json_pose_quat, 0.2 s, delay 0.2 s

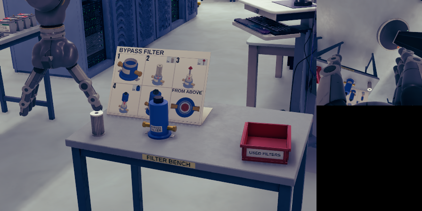R 455 102 338, 0 0 -100, -97 -24 0, 152, tips 0 -92 176, 30 90 178, 0 90 178, -30 90 178. Base. Camera 1051 -869 768, -30 88 -37, 95 31 -3
{"arm": {"position": [0.455, 0.102, 0.338], "rotation": [0.000, -0.789, 0.615, -0.001], "gripper": 0.152, "thumb": [0.000, -0.092, 0.176], "index": [0.030, 0.090, 0.178], "middle": [0.000, 0.090, 0.178], "ring": [-0.030, 0.090, 0.178]}, "base": [0.000, 0.000, 0.000]}

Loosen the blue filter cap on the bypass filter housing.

{"base": [0.028, 0.001, 0.053]}
